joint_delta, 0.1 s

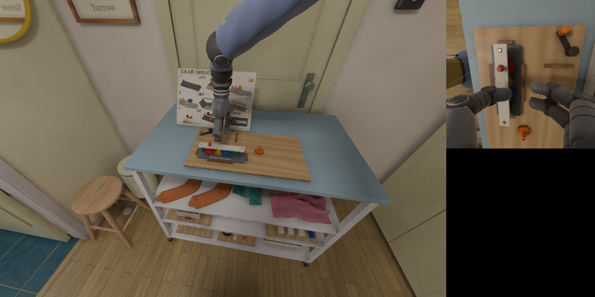R joints 133 -3 -134 98 -38 41 -166, 708 135 88, -8 0 -100, 100 -4 -8, 31, tips 0 -28 159, 15 26 160, -15 26 160. Torso joints 562. Base. Camera 138 14 526, 74 15 -66, 19 -98 0

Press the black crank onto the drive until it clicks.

R481467491434494513497501t500500500i500500500m500500500 B500500500
